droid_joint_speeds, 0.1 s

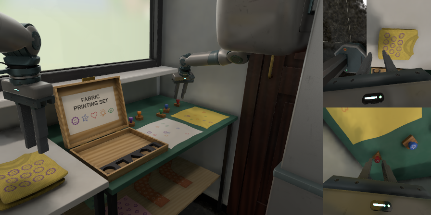R joints 43 32 -37 47 37 -62 30, 754 -510 70, 31 -15 -94, 44 90 0, 36. L joints 41 78 -68 122 68 -73 -29, 407 444 203, 0 0 -100, 96 27 0, 40. Torso joints 857. Base. Camera -194 602 502, 66 -67 -33, -70 -71 3

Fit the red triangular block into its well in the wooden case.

[0.10, -0.13, 0.01, -0.41, 0.02, 0.22, -0.19, 0.74, 0.00, 0.00, 0.00, 0.01, 0.00, 0.00, 0.00, 0.69, 0.000, 0.000, 0.000, 0.00]
